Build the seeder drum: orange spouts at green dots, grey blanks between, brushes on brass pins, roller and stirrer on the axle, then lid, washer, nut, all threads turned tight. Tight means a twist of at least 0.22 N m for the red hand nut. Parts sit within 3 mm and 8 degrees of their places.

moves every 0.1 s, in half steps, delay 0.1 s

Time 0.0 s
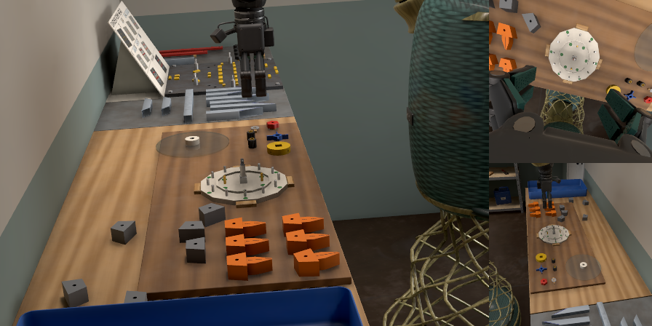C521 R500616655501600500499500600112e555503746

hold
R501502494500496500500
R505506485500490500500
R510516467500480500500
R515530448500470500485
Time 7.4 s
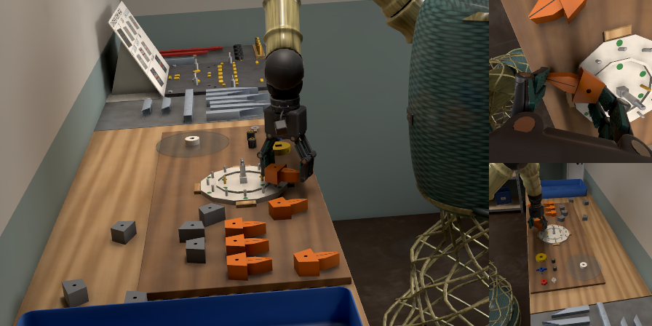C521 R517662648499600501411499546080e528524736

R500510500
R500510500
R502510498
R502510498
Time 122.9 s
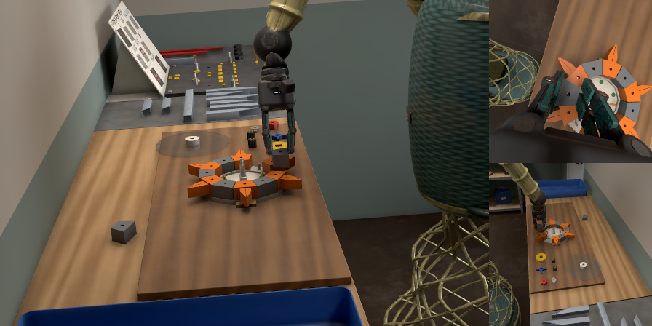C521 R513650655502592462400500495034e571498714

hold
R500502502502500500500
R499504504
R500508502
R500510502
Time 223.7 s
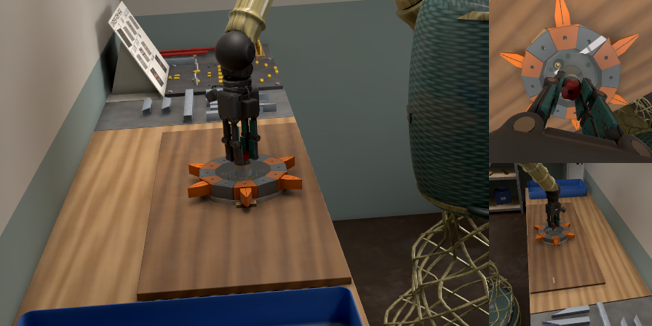C521 R492652656500600499584500554030e546511724

R503500496500616500500e555478406
R503500496502586500500
R501500496502540500500
hold
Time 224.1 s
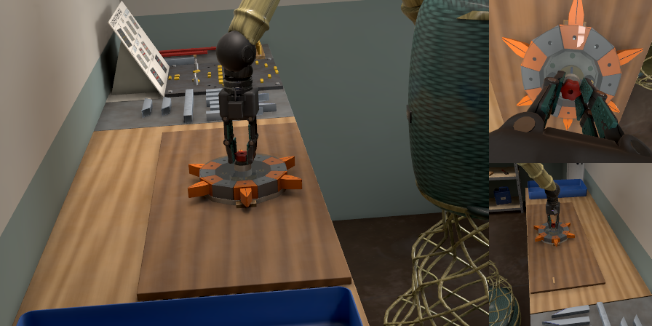C521 R492652656499600499598500478030e557506707

R501500496
R501500496500498500513
hold
hold
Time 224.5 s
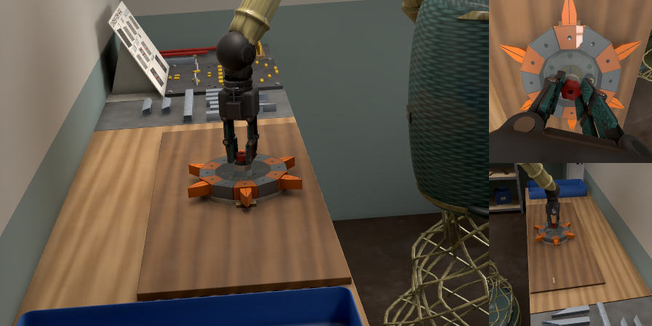C521 R492652656500600499596500473030e557506705

hold
hold
R502500500500468500500e485504528
R502500500500422500500e462512564
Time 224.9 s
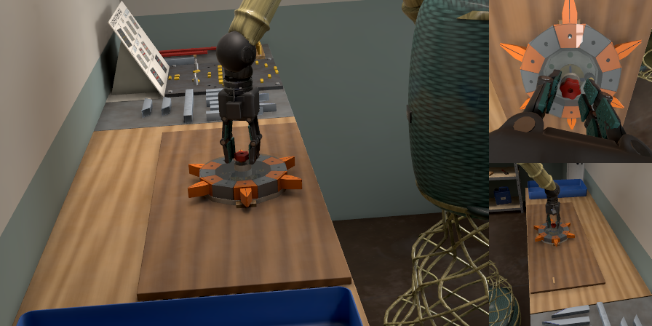C521 R492652656499600500597500474043e557506705

R500500502500392500500e448520586
R498500502500386500500e443526589
R500500500500384500500e441534589
R500500500500386500500e444538585
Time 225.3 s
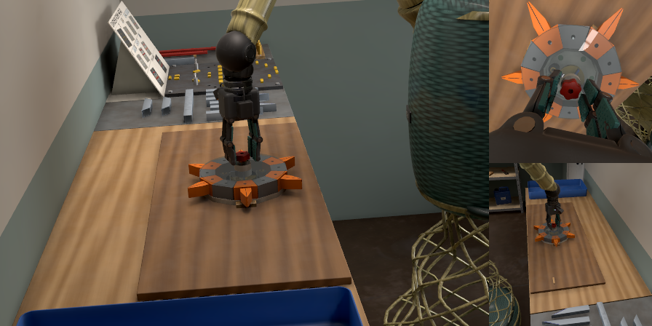C521 R492652656500600499585500552043e545512726

R500500500500384500500e445544582
R500500500500384502500e445550578
R500502500500384502500
R500502500502386500500e452558566
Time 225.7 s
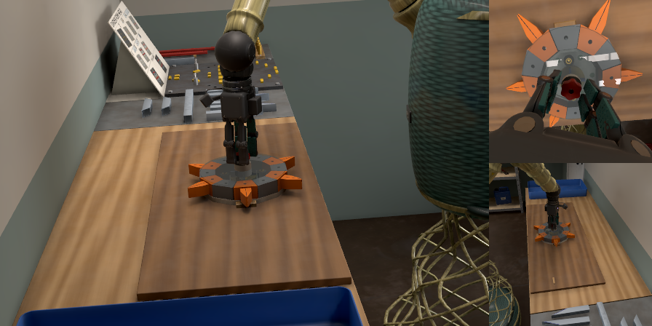C521 R492652656500600499525501597043e536519739

R500500500502386500500
R500500500500386500500e457560557
R500500500500386500500
R500502500502384500500e462560544
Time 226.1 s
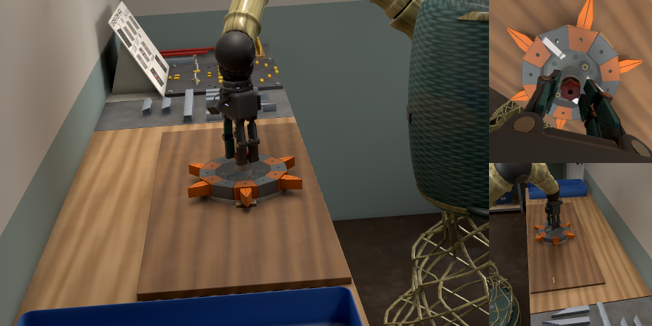C521 R492652656501600500443501582043e526532752

R500500500502384500500
R500500500500386500500e469558535
R500500498500390500500
R502502498500392500500e477550526
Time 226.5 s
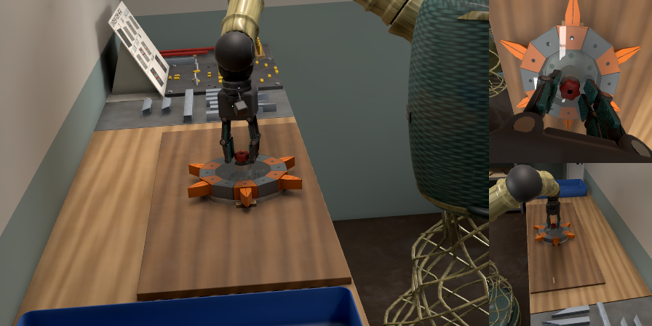C521 R492652656500600501400500509043e519544761

R500500498500390500500e477550526
R500500500500392500500e480548523
R500500502502394500500e482544519
R502502500502396500500
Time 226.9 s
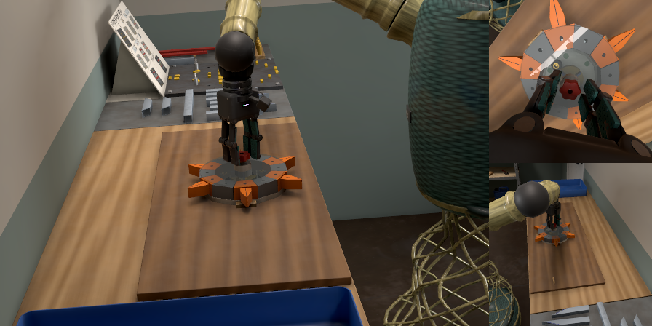C521 R492652656500600501425500433043e514554767

R500502498500394500500e485540516
R500500500500394500500e487540518
R500500500500398500460e487540516
R500500500500430500460
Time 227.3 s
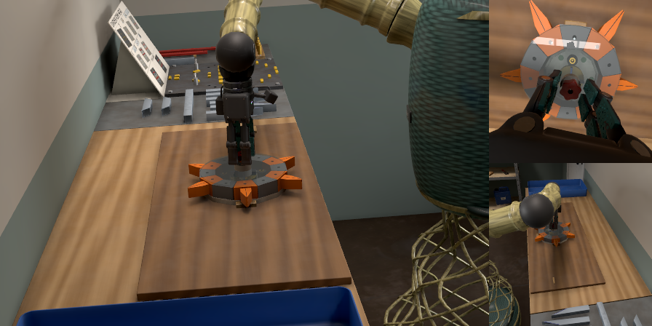C521 R492652656499600501504501400043e510565771

R500500498500472500460
R500500500
R500500500500502500500
R500500500500534500500
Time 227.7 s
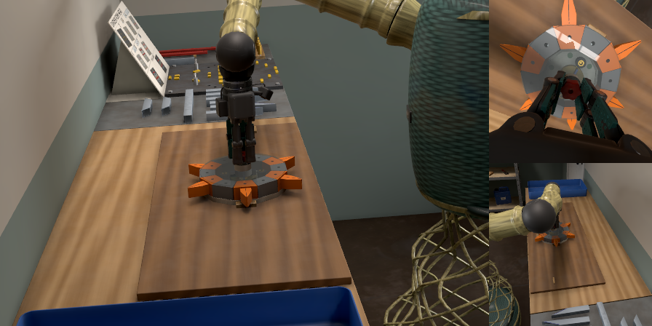C521 R492652656499600500526500403030e510566771

R500500500500576500500e508476491
R500500500500600500500
R500500500500604500500e513462486
R500500500500606500500
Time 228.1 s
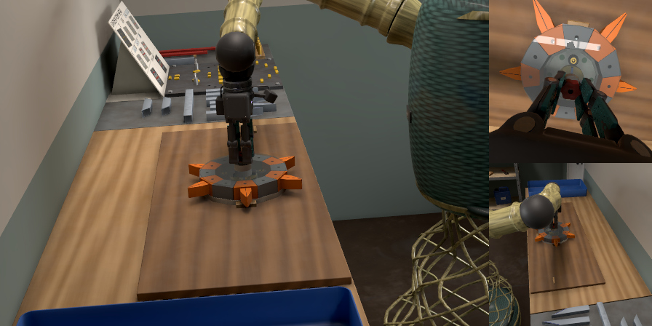C521 R492652656500600501470501405030e512559769

R500500498500608500500e515458482
R500500498500610500500
R500500498500608500500e520456479
R500500498500610500500
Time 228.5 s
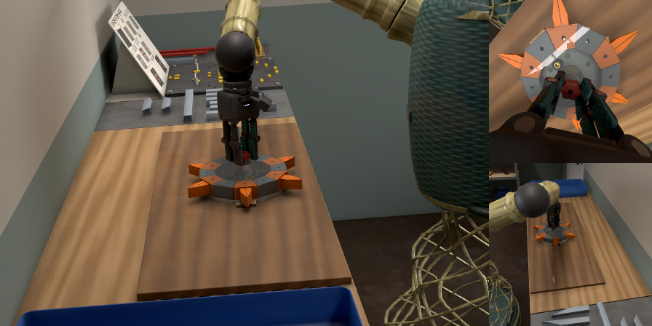C521 R492652656500600501415501447030e515552765

R500500498500610500500e521454471
R500500498500610500500
R500500498500610500500e526450468
R500500498500608500500
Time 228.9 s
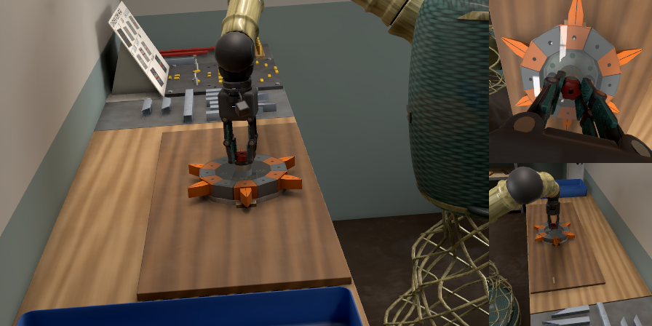C521 R492653656501600501403501526030e520542760

R501500496500610500500e531448461
R501500496500610500500
R501500496500610500500e537446450
R501500496500608500500
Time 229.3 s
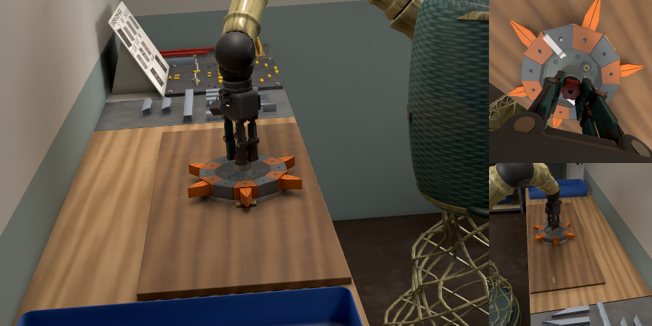C521 R492653656501600500453500588030e527531751

R501500496500608500500e543448441
R501500496498610500500
R501500496500610500500e547452431
R501500496500610500500
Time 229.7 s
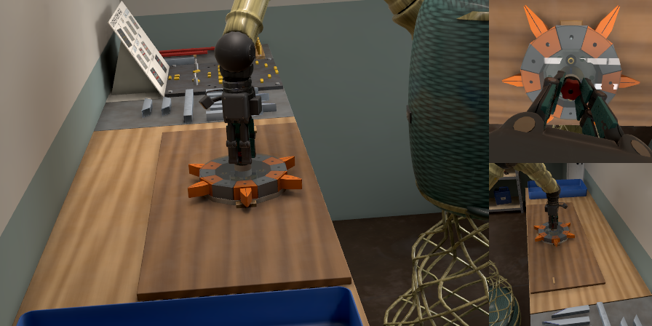C521 R492653656501600499533500595030e536519739

R501500496500610500500
R501500496500608500500e553464418
R501500496500608500500e551470420
R501500496500590500500
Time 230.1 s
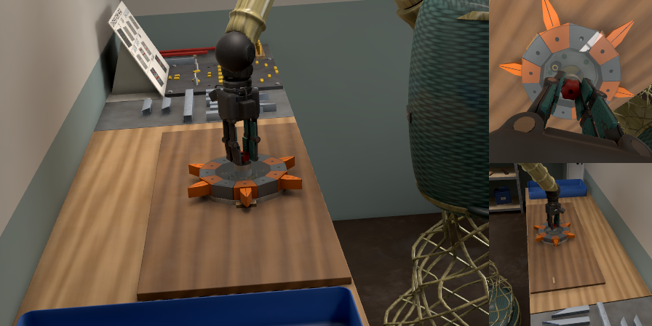C521 R492653656500600499592500540030e547511722

R501500496502564500500e532486447
R503500496502546500500
R503500496500540500500
R503500496500530500500
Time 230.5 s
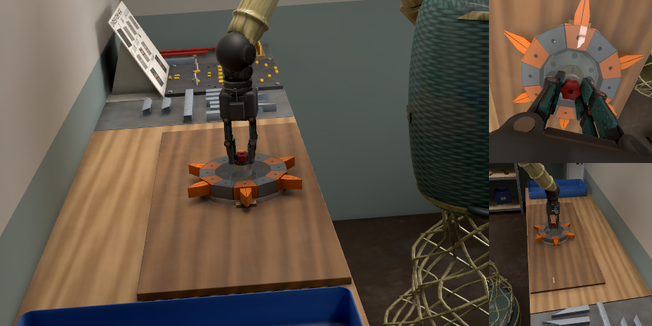C521 R492653656500600499599500484030e555507709

R503500496500514500500
hold
hold
R500500500500500500500
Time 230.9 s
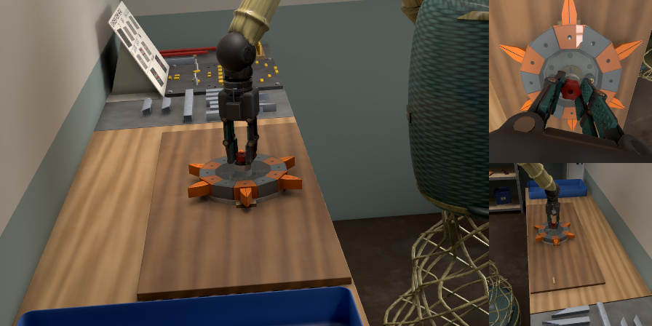C521 R492653656500600499596500473030e556507707

hold
hold
hold
R500500498500498500513
hold
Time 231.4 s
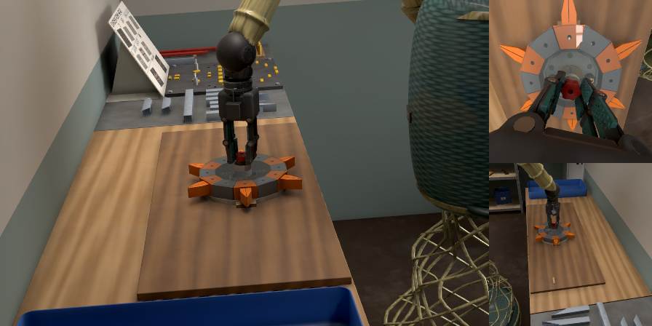C521 R492653656500600499596500473030e556507707

hold
hold
R502500500500496500500
R502500500500464500500
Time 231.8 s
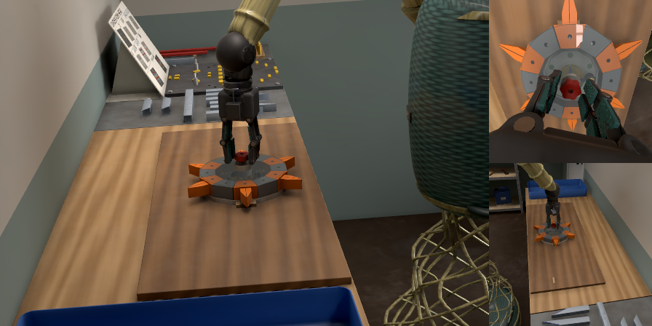C521 R492653656500600499596500474043e556507707

R500500498500428500500e468510553
R500500500500410500500e457516568
R500500500500408500500e455522571
R500500500500408502500e455526571
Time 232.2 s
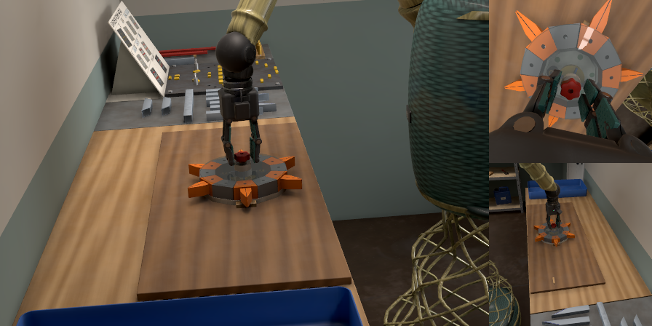C521 R492653656500600499594500534043e548510720

R500500500500412502460
R500500500500442500460
R500500500502478500460
hold
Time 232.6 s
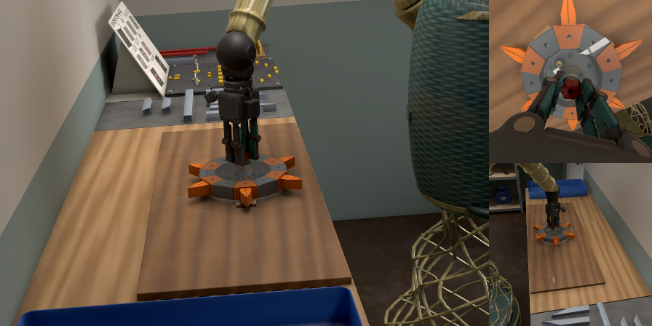C521 R492653656500600499571501570032e542513729

R498500498500504500500
R500500498498526500500e506496489
R500500498500550500500
R500500498500564500500
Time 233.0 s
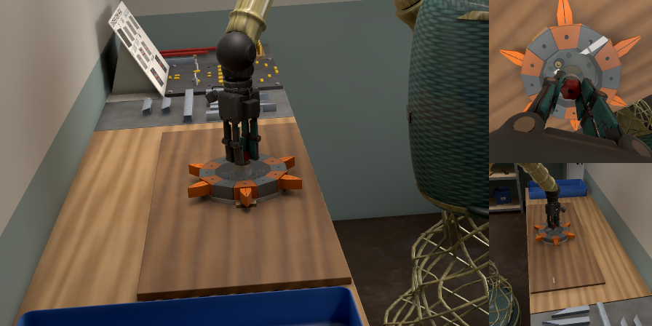C521 R492653656500600499579501561031e543513728

R500500498500566500500e531482453
R500500498500566500500
R500500498500566500500
R500500498500558500500
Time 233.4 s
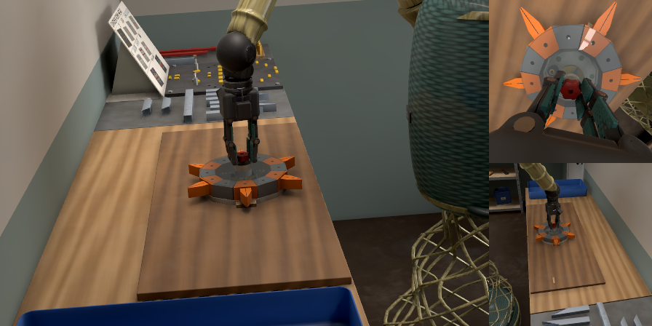C521 R492653656500600499598501518031e549509718

R500500498500548500500e521492463
R500500498500542500500
R500500498500540500500
R502500498500526500500
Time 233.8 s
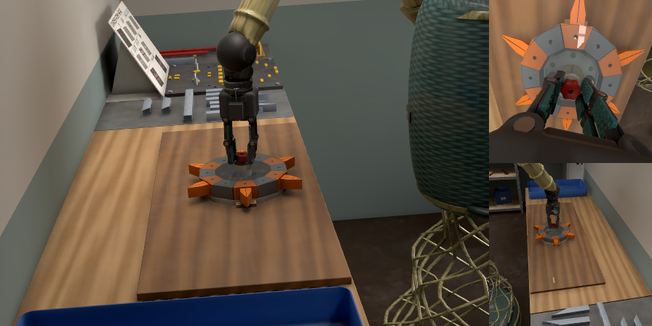C521 R492653656499600499597501478031e556507707

hold
hold
R500500500500500500500
hold
hold
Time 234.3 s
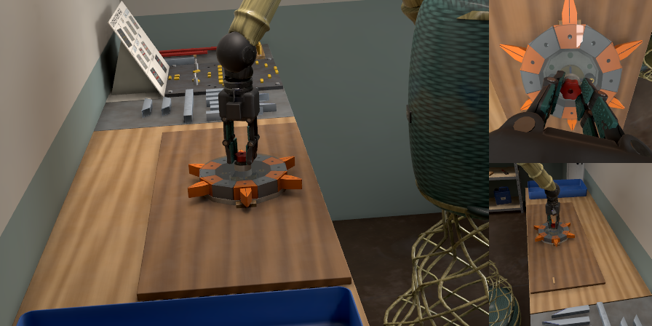C521 R492653656499600499596501473031e556506706

hold
R500500500500500500511
hold
hold
hold
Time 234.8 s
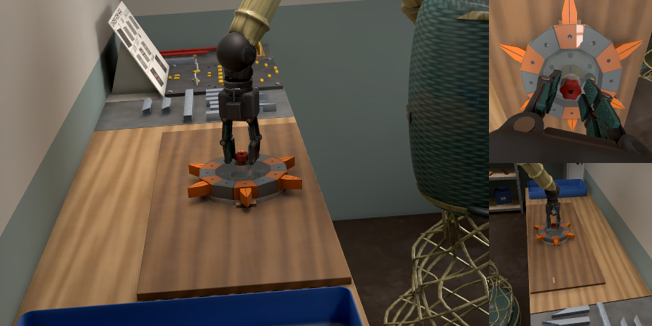C521 R492653656499600499596501473043e556506706

R500500500500498500500
R502500498500468500500
R502500498500426500500e466510555
R500500500500402500500e452518575
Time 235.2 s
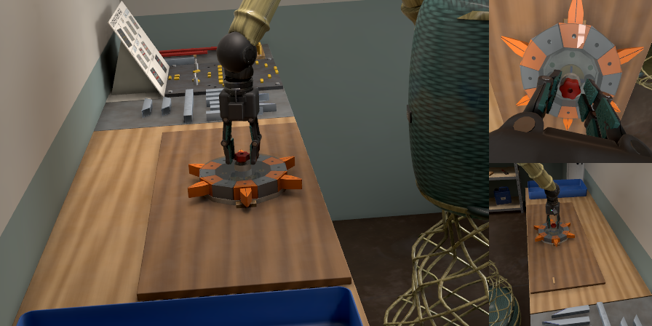C521 R492653656499600499600501490043e555507708

R498500500500396500500e449524582
R500500500502396500500
R500500500502396500500e449534578
R500500500500396500500
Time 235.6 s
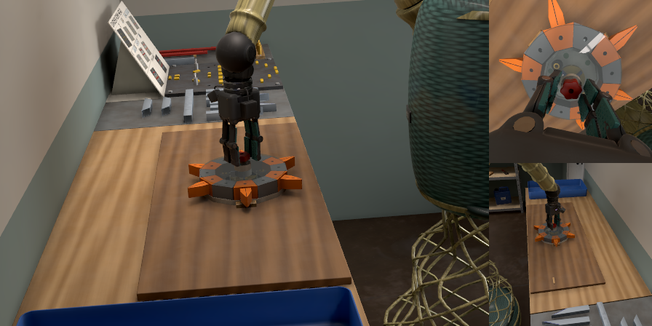C521 R492653656500600500577500563043e545511724

R500500502500396500500e450544576
R500500500500398500500
R500500500500398500500e454550565
R500500500500396500500
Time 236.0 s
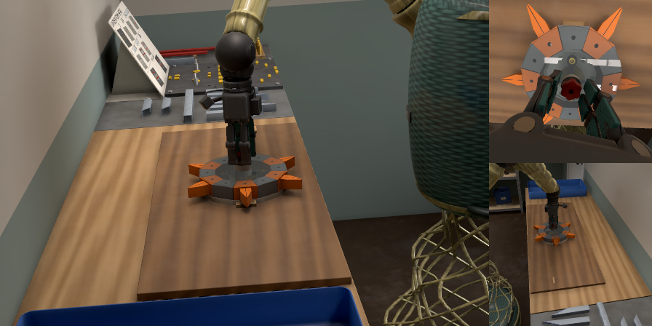C521 R492653656501600499511500599043e534521740

R500500500500396500500e460554554
R500500500500396500500e461556550
R500502500502394500500e463556546
R500500500502396500500
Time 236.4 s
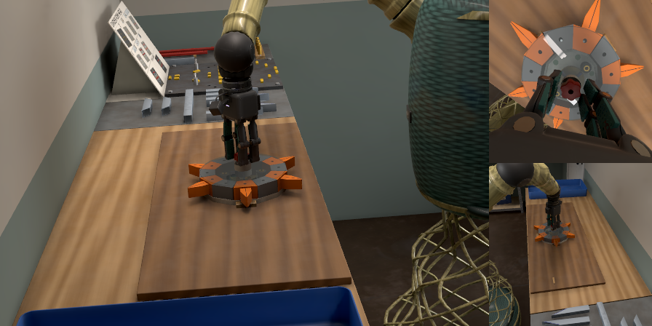C521 R492653656501600500430500571043e524535755

R500500500500398500460e471552535
R500500498500428500460
R500502500500470500462
hold
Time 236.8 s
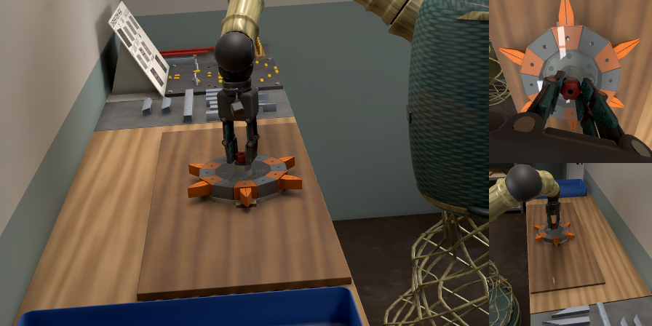C521 R492653656501600501404501526031e520542760

hold
R500502500500518500500
R500502500500544500500e510480488
R500500500500560500500
